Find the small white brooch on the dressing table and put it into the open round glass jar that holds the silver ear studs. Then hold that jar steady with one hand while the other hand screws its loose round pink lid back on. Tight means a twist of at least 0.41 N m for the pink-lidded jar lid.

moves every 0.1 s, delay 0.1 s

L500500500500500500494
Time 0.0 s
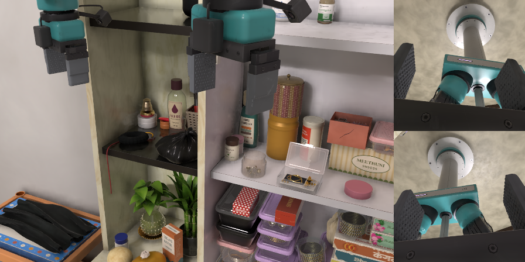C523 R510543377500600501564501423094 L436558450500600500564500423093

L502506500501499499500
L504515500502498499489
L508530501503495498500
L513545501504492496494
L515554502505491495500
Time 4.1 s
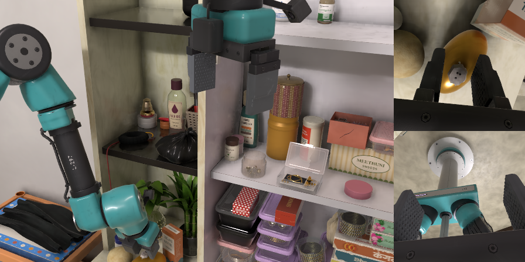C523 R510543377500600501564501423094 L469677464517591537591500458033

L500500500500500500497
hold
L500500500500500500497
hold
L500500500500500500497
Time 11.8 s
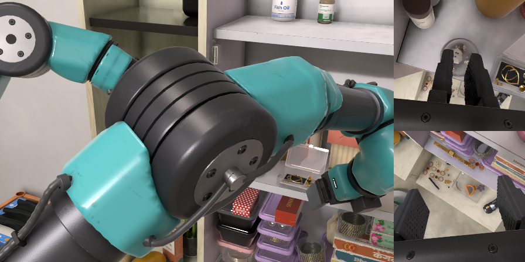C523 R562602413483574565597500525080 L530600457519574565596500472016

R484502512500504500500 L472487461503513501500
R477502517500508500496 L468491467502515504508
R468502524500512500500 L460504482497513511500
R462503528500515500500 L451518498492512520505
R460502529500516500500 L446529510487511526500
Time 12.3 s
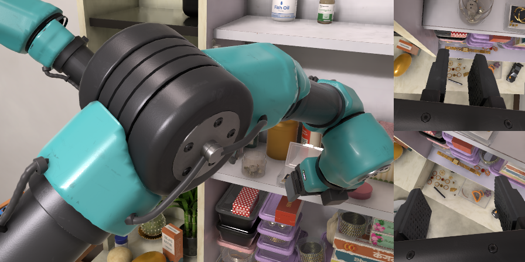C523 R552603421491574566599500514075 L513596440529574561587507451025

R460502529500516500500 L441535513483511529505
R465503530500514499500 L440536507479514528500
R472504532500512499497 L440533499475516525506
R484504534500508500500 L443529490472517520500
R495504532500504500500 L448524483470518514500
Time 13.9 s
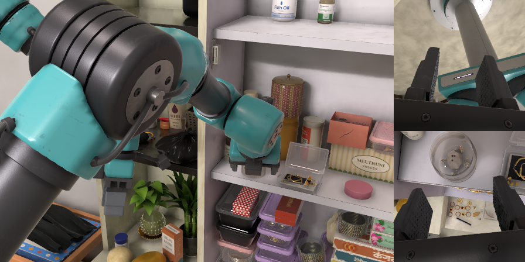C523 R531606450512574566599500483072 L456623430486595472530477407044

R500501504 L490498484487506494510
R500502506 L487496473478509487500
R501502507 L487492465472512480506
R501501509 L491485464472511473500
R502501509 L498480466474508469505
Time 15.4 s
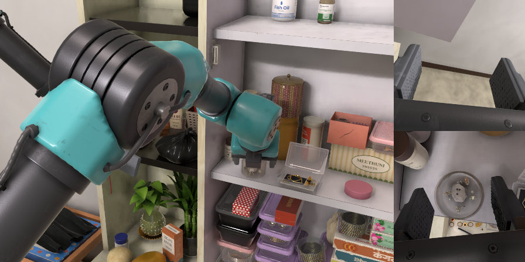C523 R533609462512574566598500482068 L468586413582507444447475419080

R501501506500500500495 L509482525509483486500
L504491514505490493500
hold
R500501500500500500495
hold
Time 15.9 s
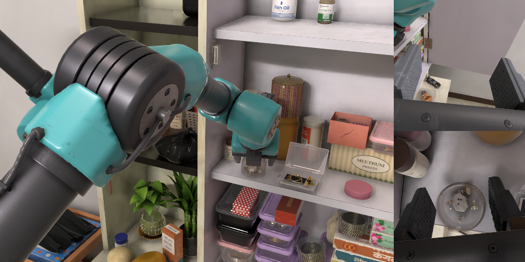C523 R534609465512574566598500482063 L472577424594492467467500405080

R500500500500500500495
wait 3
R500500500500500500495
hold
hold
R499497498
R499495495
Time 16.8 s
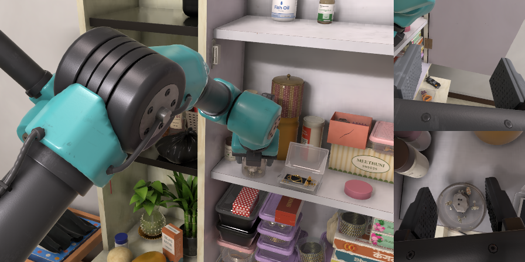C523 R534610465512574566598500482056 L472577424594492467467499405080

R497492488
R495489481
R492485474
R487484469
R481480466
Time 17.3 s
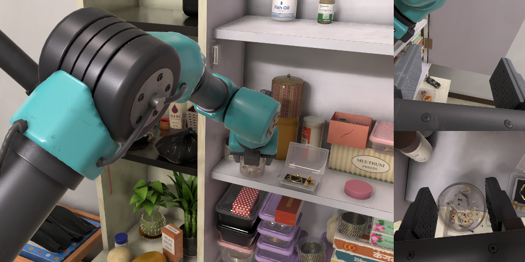C523 R531605457512574566598500482056 L472577424594492467467499405080

R476478467 L501500500
R474477467 L504500499
R473476467 L507500497
R474474468500499500500 L510500496
R476472469500498500500 L511500496
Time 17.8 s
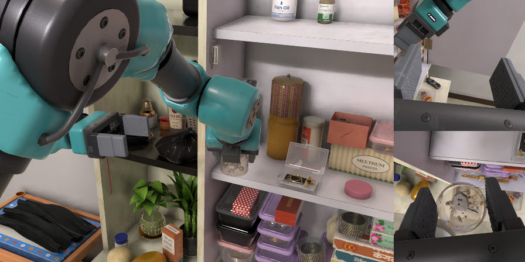C523 R518592438512574566598500482056 L474577423594492467467500406080

R479471469500497501500 L512500496
R479469470500496501500 L513500496
R480470473499496500500 L513500496
R481473477499496500500 L512500496
R482481486500497500500 L512500496
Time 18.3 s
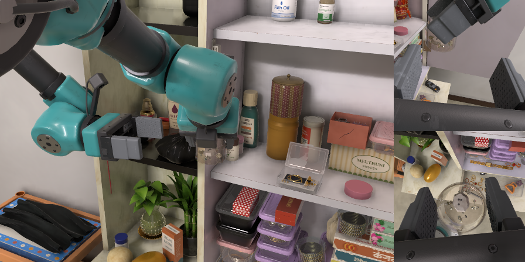C523 R506576422508574567599500488056 L481577421594492467467500406080

R484489494500498500500 L511500496
R488496499 L509500497
R492498502 L506500498
hold
hold
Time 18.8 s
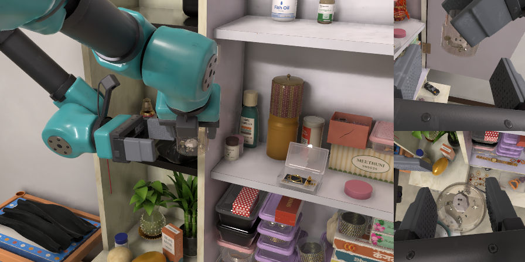C523 R498571418506574567600500491056 L486577419594492467467499405080

hold
L505500498500500499495
L512499496500500499492
L519499494500500500493
L524499492500500500494
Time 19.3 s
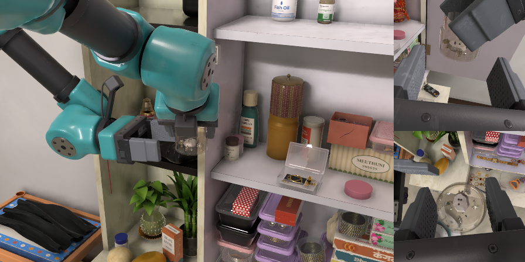C523 R498571418506574567600500491056 L489577418594491467467500406072

L524500491
L519499492500500499500
L513499496
L507500497
L503500499
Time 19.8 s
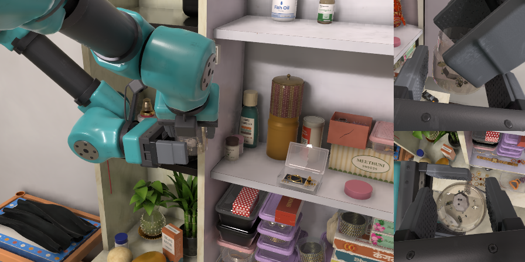C523 R498571418506574567600500491056 L500576414594491467467500406066

L501500500
L500500500500500500492
L500500500
hold
L500500500500500500492
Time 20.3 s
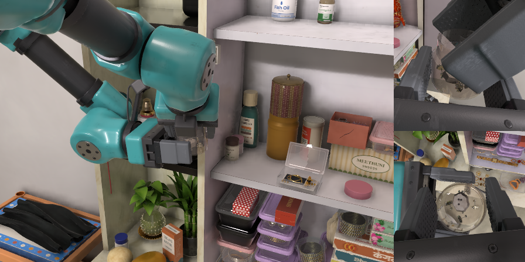C523 R498571418506574567600500491056 L500576414594491467467500406058

hold
L500500501500500500492
hold
L500500500500500500492
L500500500
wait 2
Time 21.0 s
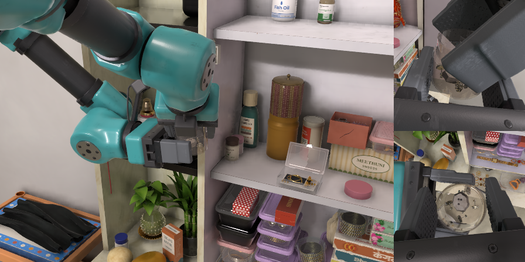C523 R498571418506574567600500491056 L500576414594491467467500406055

R500500500500500500512
hold
hold
hold
R500497500
R500492499
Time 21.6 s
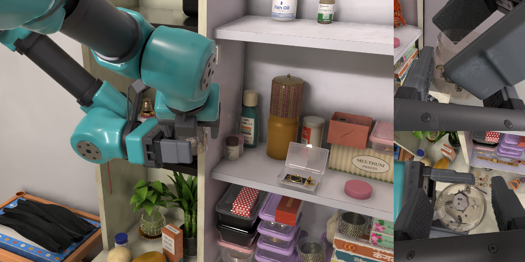C523 R498571418506574567600500491068 L500576414594491467467500406055

R503486499
R507480500
R518480500
R532486500
R543495502500501501500
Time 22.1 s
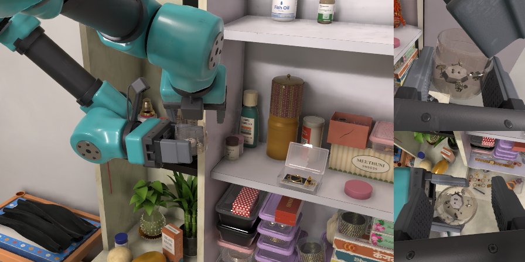C523 R502563418506574567600500491068 L500576414594491467467500406055

R549504506499503501500
R553512510498504500503
R554519514498505500500
R555524515498507500500
R556528513498507500500
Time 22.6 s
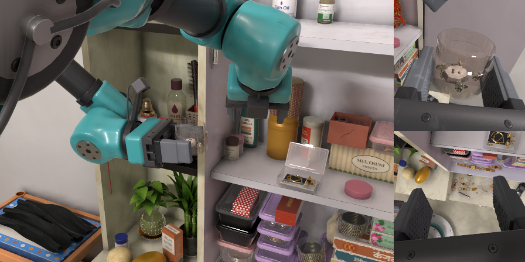C523 R529566422509576565599501486071 L500576414594491467467500406055

R555530509498507500500
R556534507498507500500
R552535504498507500503
R552537501497507500500
R549538500498507500500
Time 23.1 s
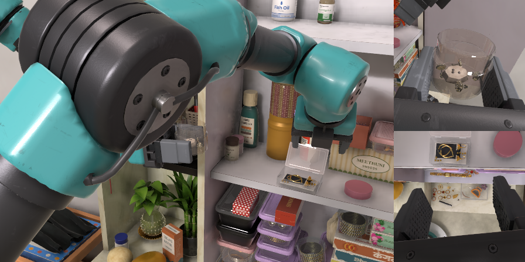C523 R560583426516579560596501473072 L500576414594491467467500406055

R544540501498506500500
R534538505498505500500
R522534511
R512526513
R505518511
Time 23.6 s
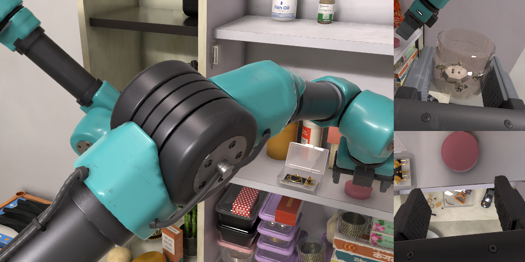C523 R581604428520581555593501464074 L500576414594491467467500406055

R502510508
hold
hold
R500500500
hold
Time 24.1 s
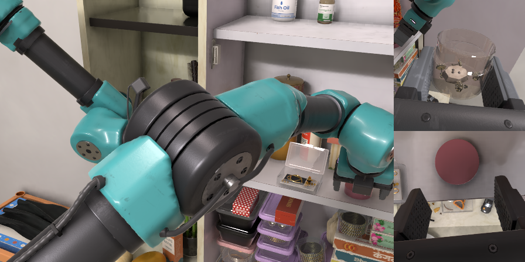C523 R582609432521581555593500464074 L500576414594491467467500406055

R501501503500501500497
R503502507
R505505514500500500495
R508507521
R509509523500500499496
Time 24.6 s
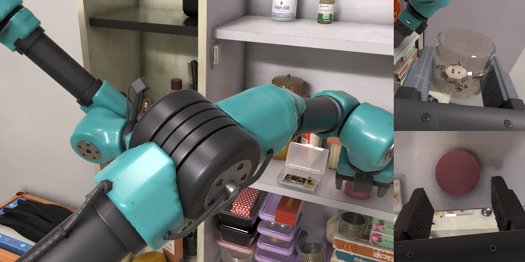C523 R584610436521581555593500464068 L500576414594491467467500406055

R508509519
R506508514
R503507509
R501504504
hold
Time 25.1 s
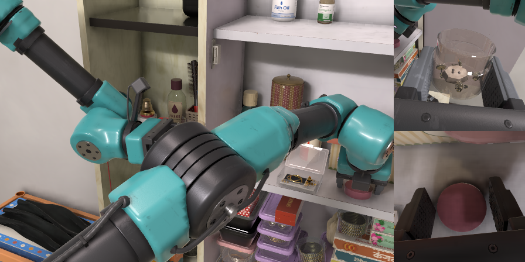C523 R587615444522581555593500464064 L500576414594491467467500406055

R501500500
R501500499500500500495
hold
R500500500500500500495
R500500500500500500495
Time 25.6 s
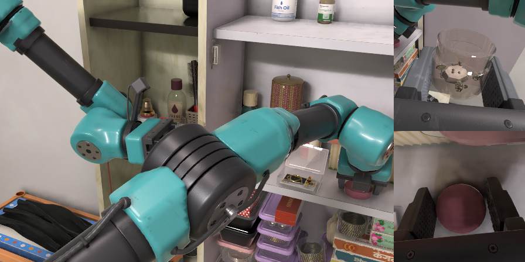C523 R587615444522581555593500464057 L500576414594491467467500406055

R500500500500500500495
hold
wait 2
R499496498
R497490496
R491480494500499500500
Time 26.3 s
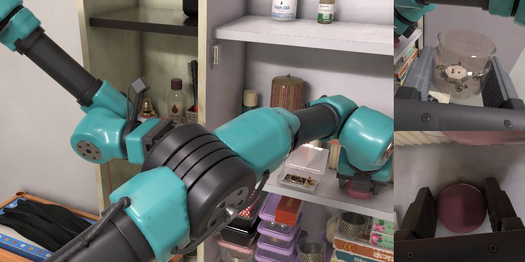C523 R587614444522581555593500464056 L500576414594491467467500406055

R484472493500498500500
R472462494500497501500
R461456496500495501500
R455454494500494500500
R450454492500494501500
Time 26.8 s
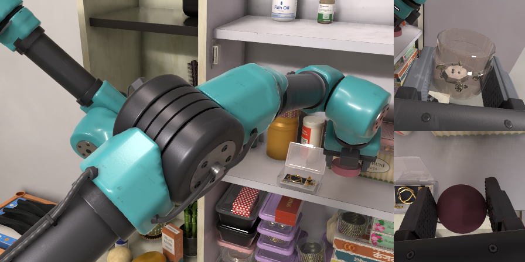C523 R575597441519581556595500468056 L500576414594491467467500406055

R449457489500494501500
R446459485500493500500
R446464481499493500500
R444466478499494501500
R444470474500494501500
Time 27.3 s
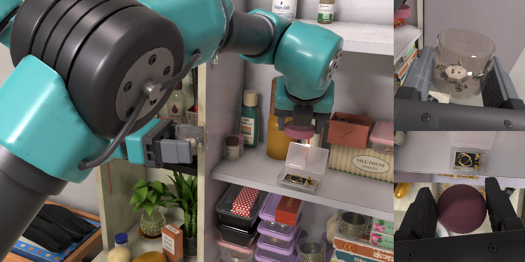C523 R546574434513580558598500479056 L500576414594491467467500406055

R444474471500493501500
R444479472499494501500
R445484476499495500500
R449491485
R454497493
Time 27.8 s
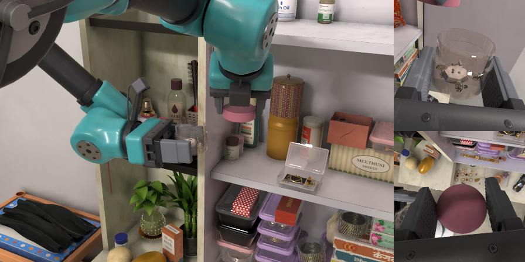C523 R516561420506581559599500490056 L500576414594491467467500406055

R465503499500499501500
R475506500
R486507501
R493505500
R498504500
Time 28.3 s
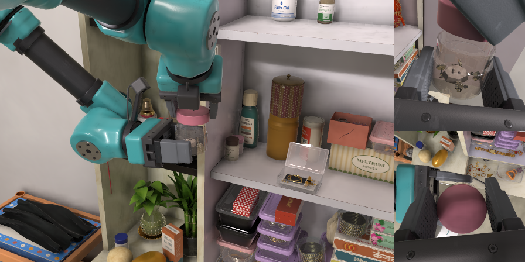C523 R498562418505581559600500491056 L500576414594491467467500406055

hold
hold
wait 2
R501501501
R501502502
R501503501
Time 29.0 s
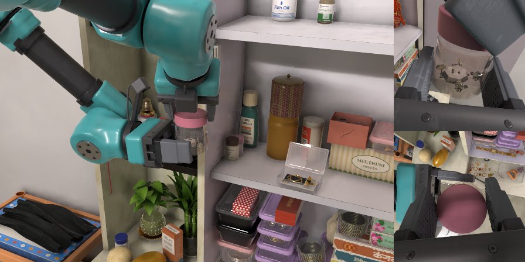C523 R498563418505581559600501491056 L500576414594491467467500406055

R500504500
R500505500
R500505500
R500505500
R500505500
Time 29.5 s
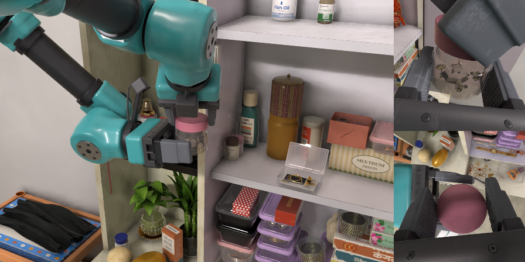C523 R498566419505581559600501491056 L500576414594491467467500406055

R500505500
hold
R500501500
R500501500
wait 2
R500501500499500500512
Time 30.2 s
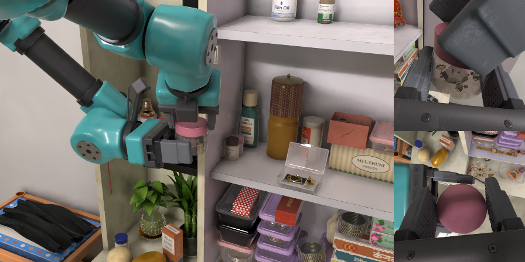C523 R498567419505581559600501491056 L500577414594491467467500406055

hold
hold
hold
R499500499498497499500
R499501498493492499500
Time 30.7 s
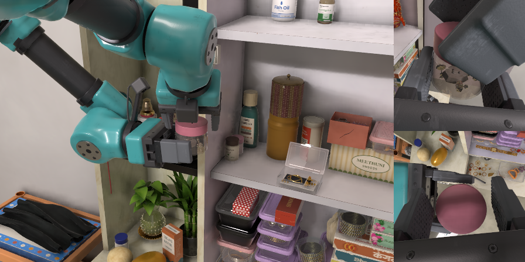C523 R498568419505581558600500491068 L500576414594491467467500406055

R499502498486484498504
R499502497479475496500
R499502496477467494500
R499503496478461492500
R500502496481456490500
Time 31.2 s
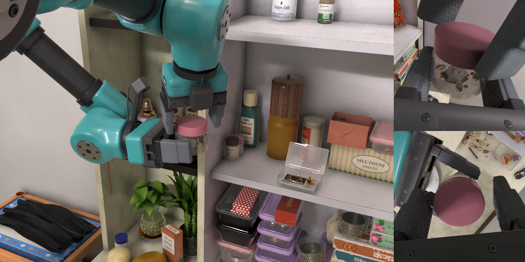C523 R498569417493596528593496537072 L500576414594491467467500406055

R501502497486453490500
R501502498489451491500
R500502498492450492500
R501501499496450494500
R501501499498450497500
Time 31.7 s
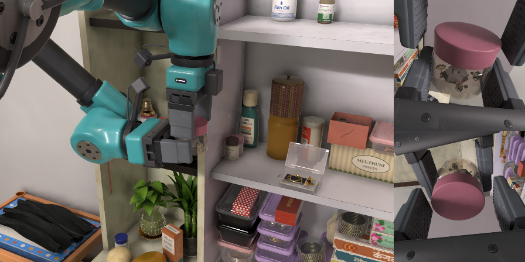C523 R498570415499600501526499597072 L500576414594491467467500406055

R500501500499450499500
R500501500500451500500
R500500500500459500500
R500500500500471500500
R500500500500483500500
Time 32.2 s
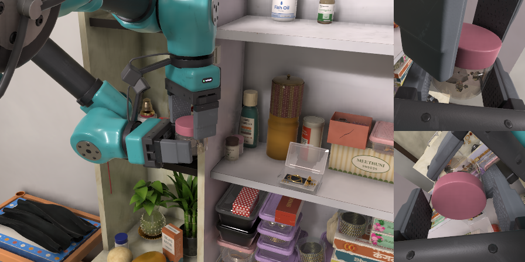C523 R498570415501600501444500583072 L500576414594491467467500406055

R500500500500494500500
hold
hold
R500500500500500500493
R499500500
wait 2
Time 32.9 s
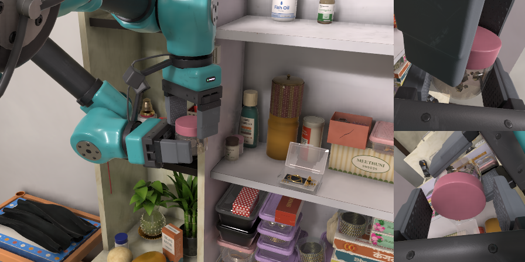C523 R498570415501600501436500577072 L500576414594491467467500406055

hold
R500500499500500500497
R500500499500500500493
R500500500500500500493
R500500500500500500493
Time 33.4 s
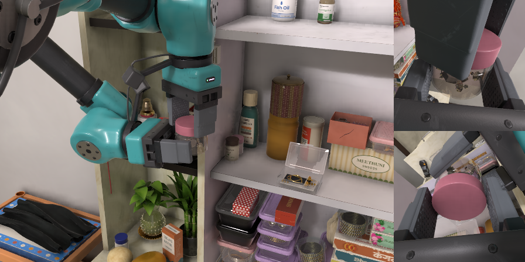C523 R498570415501600501436500577056 L500576414594491467467500406055

hold
hold
R500500500500500500493
R500500500500500500504
hold
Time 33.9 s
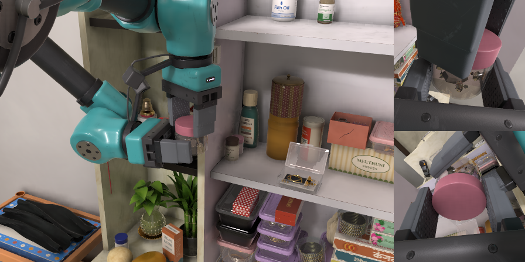C523 R498570415501600501436500577055 L500576414594491467467500406055

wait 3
R500500501500512500500
R500500501500525500500
R500501500501536500500
R500501500501545500500
R500500500501550500500
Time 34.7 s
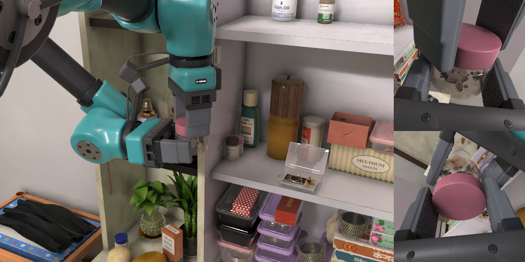C523 R498570415500600501474500597055 L500576414594491467467501406055

R500500501501552500500
R501501501501553500500
R501501501501552499500
R501500500501553499500
R501500500501553499500
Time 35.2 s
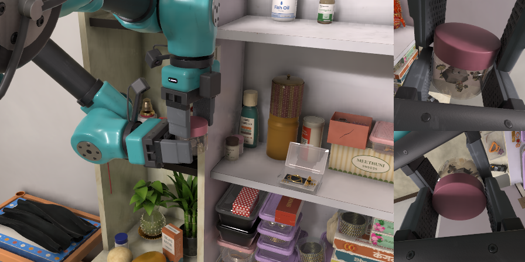C523 R498570415499600500567500574055 L500576414594490467467501406055

R501501500501552498500
R501501501501553498500
R501501501501553498500
R501501500501553499500
R501500500500552499500
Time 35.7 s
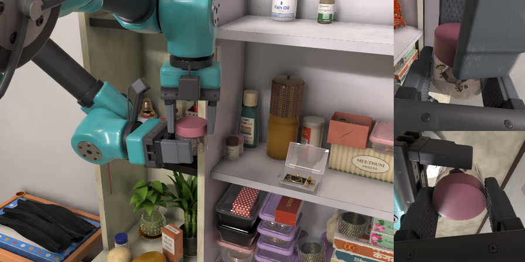C523 R498570415500600501599501483055 L501576414594490467467500406055

R501500500500552499500
R501501500500552498500
R501501500500552498500
R501501500500552499500
R500500499500553499500
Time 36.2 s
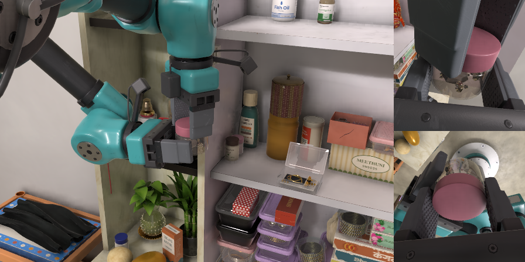C523 R498571415500600502540501408055 L501576414594490467467499406055

R500500499499550499500
R500500500499546500500
R501501500499540500500
R500500499499534500500
R500500500499527500500
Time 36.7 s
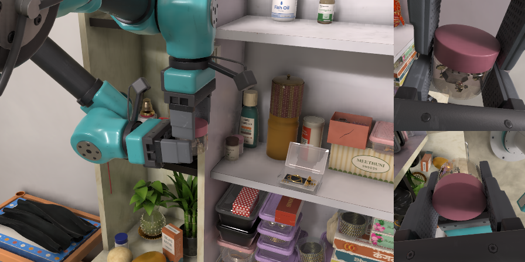C523 R498571415501600501456502410055 L501576414594491467467499406055

R500500500499520500500
R500500500499511500500
hold
hold
R501500500499502501513
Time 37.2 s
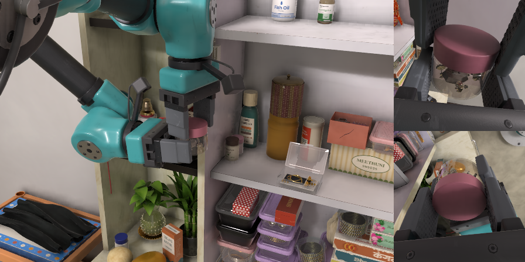C523 R498571415501600501437502422055 L500576414593491466465499406055

hold
hold
hold
R499501500500499500500
R499500500500491500500
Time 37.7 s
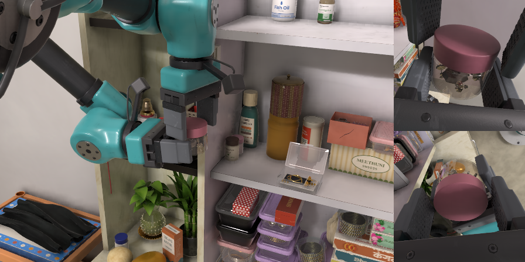C523 R498571415501600500436501423068 L500576414594491467467500406055

R500499500499481500500
R500499500499467500503
R500499500499455501500
R500499499499449499500
R501500500500448497500
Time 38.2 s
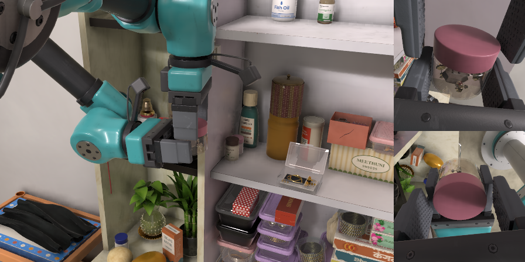C523 R498570415501600500489500401071 L500576414594491467467500406055

R501500501502447495500
R501500502505448493500
R501500502511454490500
R501500503518458488497
R500499504522461487497
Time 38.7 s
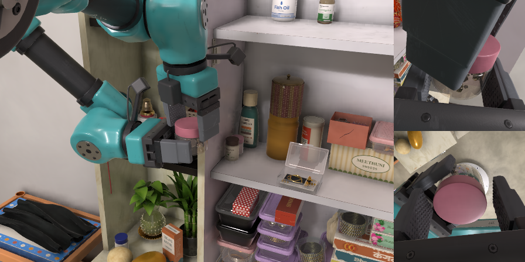C523 R498571416511598518575504434071 L500576414594491467467500406055

R499500505524465487496
R499501504524472489500
R500501502522479491500
R500502502517488494500
R500502501510495498495
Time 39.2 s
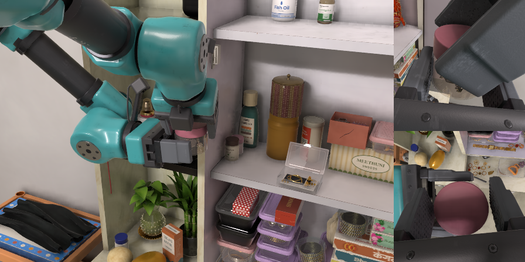C523 R498571418510579561599501483064 L500576414594491467467500406055

R500501501505499500500
R501500500502500500495
R500501500500500500500
R500501500499500500495
hold
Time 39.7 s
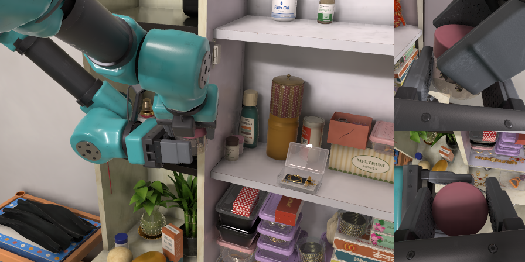C523 R498571418509574566599500486057 L500576414594491467467500406055

R500500500500500500500
hold
hold
L500500500500500500519
hold
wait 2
